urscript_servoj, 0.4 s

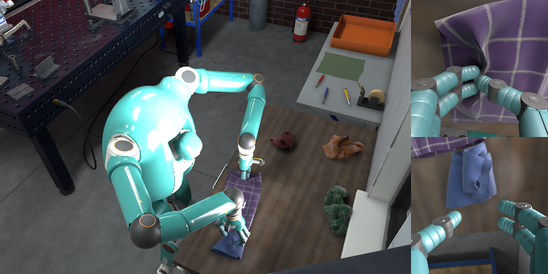R joints 86 66 -84 112 90 -75 68, 420 -212 912, 1 0 -100, 100 -8 1, 44, tips 0 -31 146, 12 30 147, -12 30 147. L joints 68 55 -82 120 -113 75 -1, 334 158 795, 0 0 -100, 12 -99 0, 0, tips 0 4 140, 12 -8 143, -12 -8 143. Torso joints 486. Base. Camera 658 -836 2078, -33 63 -70, 91 42 -4
servoj([1.5045, 1.1570, -1.4685, 1.9513, 1.5657, -1.3109, 1.1951]) # right
rq_move(166) # right
set_thumb([0.000, -0.031, 0.146]) # right
set_index([0.012, 0.030, 0.147]) # right
set_middle([-0.012, 0.030, 0.147]) # right
servoj([1.1814, 0.9628, -1.4366, 2.0995, -1.9639, 1.3148, -0.0156]) # left
rq_move(255) # left
set_thumb([0.000, 0.004, 0.140]) # left
set_index([0.012, -0.008, 0.143]) # left
set_middle([-0.012, -0.008, 0.143]) # left
set_torso([0.486])
set_base([0.000, 0.000, 0.0000])

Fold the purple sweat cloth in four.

servoj([1.1820, 0.9534, -1.4370, 2.0968, -1.9667, 1.3179, -0.0088]) # left
set_thumb([0.000, -0.010, 0.134]) # left
set_index([0.012, 0.005, 0.139]) # left
set_middle([-0.012, 0.004, 0.138]) # left
